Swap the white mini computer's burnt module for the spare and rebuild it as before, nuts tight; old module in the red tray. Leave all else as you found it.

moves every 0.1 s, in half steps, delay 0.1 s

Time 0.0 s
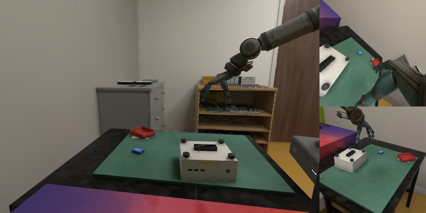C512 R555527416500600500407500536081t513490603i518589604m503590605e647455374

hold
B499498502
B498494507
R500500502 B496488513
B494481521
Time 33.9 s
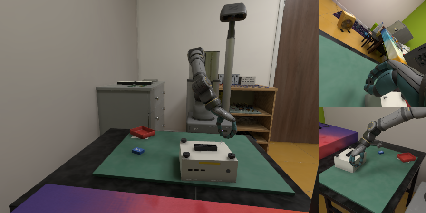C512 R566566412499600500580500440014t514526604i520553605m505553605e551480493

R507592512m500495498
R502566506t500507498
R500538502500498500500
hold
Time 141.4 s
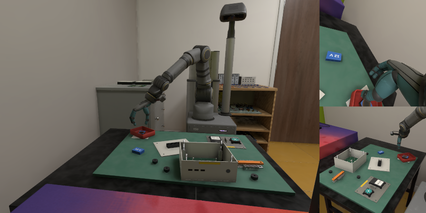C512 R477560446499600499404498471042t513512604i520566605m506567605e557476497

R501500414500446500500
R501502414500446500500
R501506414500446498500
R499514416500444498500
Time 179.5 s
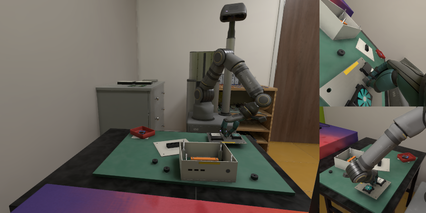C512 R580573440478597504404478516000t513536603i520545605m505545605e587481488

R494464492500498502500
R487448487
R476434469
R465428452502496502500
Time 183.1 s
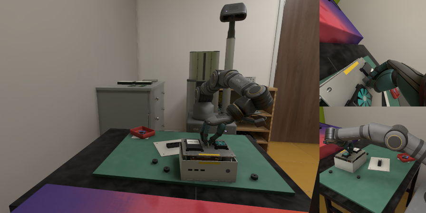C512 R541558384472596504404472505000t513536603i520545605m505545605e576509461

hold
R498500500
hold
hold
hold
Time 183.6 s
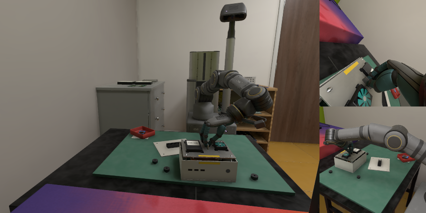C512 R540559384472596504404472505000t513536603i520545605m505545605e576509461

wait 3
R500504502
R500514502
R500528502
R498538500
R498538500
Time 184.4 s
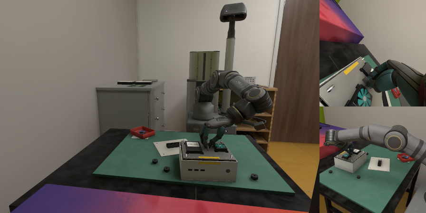C512 R541561384472596504404472505000t513536603i520545605m505545605e577510461

R498532500
R498520500
R500510500
hold
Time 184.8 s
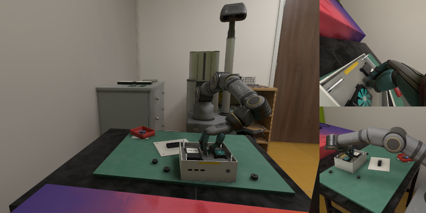C512 R540566384472596504404472505000t513536603i520545605m505545605e577512460

hold
hold
R498500502t504534478i495480488m498479485
Rt501513495i498493497m499492496
Rt500499500i500501500m500501500
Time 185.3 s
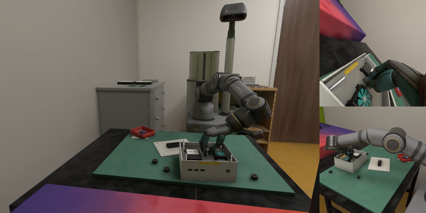C512 R540567384472596504404472505000t513535604i520546605m505545606e577512460

Rt500499500i500501500
Rt500499500i500502500m500501500
R500498500t500499499m500502499
R500492500t500495499i500505499m500505499
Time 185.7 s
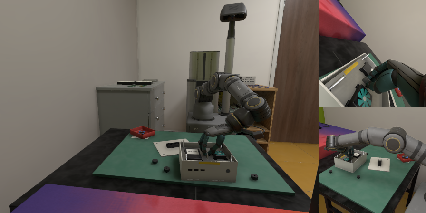C512 R540567384472596504404472505003t513533604i520548605m505548606e577512460

R500488500t500493500i500506500m500506499
R498482500i500504500m500504500
R498482500t500497501i500501500
R498486500i500499500
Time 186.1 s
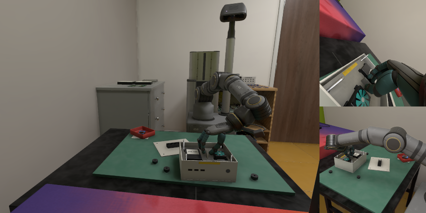C512 R541565384472596504404472505014t513526604i520553605m505553605e577511460

hold
hold
hold
R500482500t500497500i500504500m500503500
R498466502500498500500t500491500i500509500m500508500e490484507
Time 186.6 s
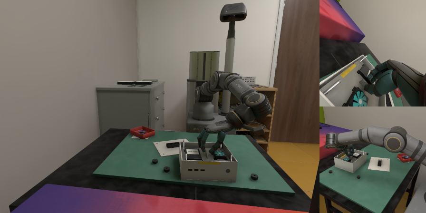C512 R540564384472596504404472505014t513526604i520552605m505553605e577511460

R496442504500486498500t500490500i500510500m500509500e489450523
R494430508500474496500m500507500
R489428519500460494500
R484438529500452492500
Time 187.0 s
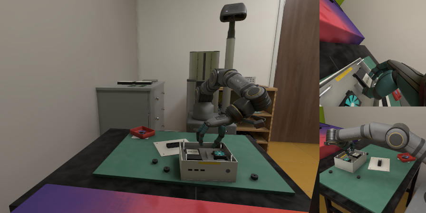C512 R540556384473596502404473498033t513517604i520562605m505562605e575501465

R476452541502448492500
R473466550501446490500
R469476556502446492500
R470486560504446492500
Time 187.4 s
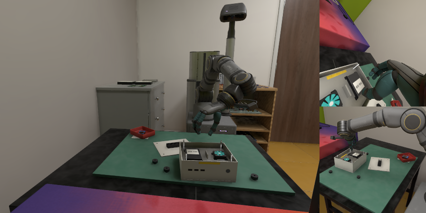C512 R537548390477597495407477472034t513516604i520563605m505563605e571485479

R470492562504446492500
R468496562504446492500
R468500560504446492500
R468502560506446492500
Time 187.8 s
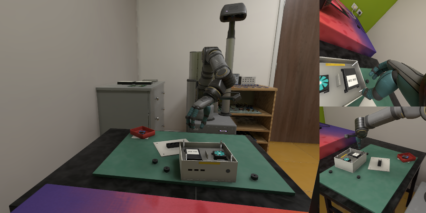C512 R532547399483598491418481446034t513516604i520563605m505563605e568476494

R467504558506446492500
R467504558506446492500
R467508558506446492500
R467510556506446494500
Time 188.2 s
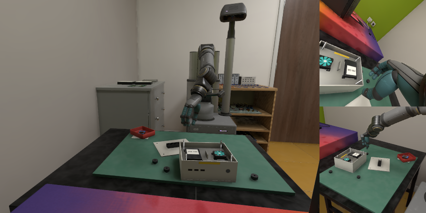C512 R528548408490599490436486424034t513516604i520563605m505563605e566473504

R469514554506446496500
R469518552506448498500
R471524548506448498500
R471528546506446496500e463502514
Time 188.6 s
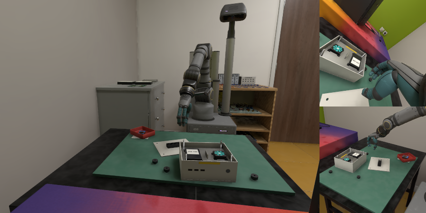C512 R523550417495600492459490409034t513516604i520563605m505563605e564472509

R474534542506444496500e452506507
R476540537506444496500e442510503
R478546531506444498500
R482552527506444498500
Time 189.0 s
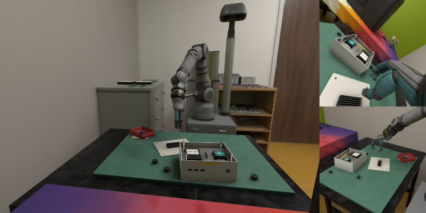C512 R520556423499600495486495401034t513516604i520563605m505563605e556473510

R485558523508444500500
R489562517508446500500
R493562512506456502500
R494556508504468500500
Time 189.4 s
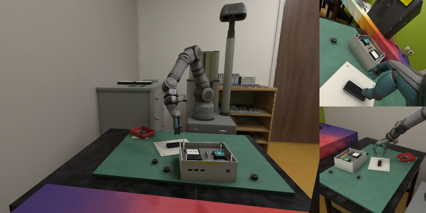C512 R518564427500600499515499401034t513516604i520563605m505563605e545477508

R498540504
hold
hold
hold
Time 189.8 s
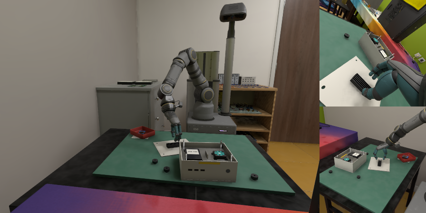C512 R517571428501600500526500403034t513516604i520563605m505563605e541479507

hold
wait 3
R498506498
R496514498500500502500
R496526498
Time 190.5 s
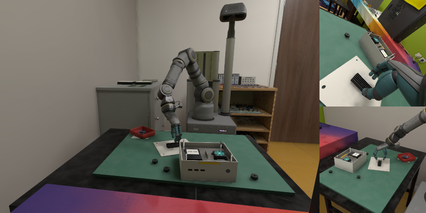C512 R517571427500600500526500403034t513516604i520563605m505563605e541480507

R498532498
R500534500
R500528500
R500520500
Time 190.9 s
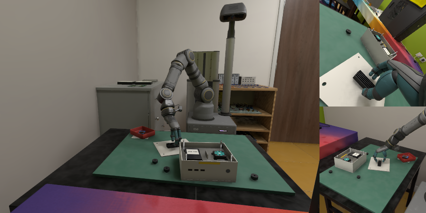C512 R517576427500600500526500403034t513516604i520563605m505563605e538482506

hold
hold
hold
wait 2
Rt500504500i500498500m500497500
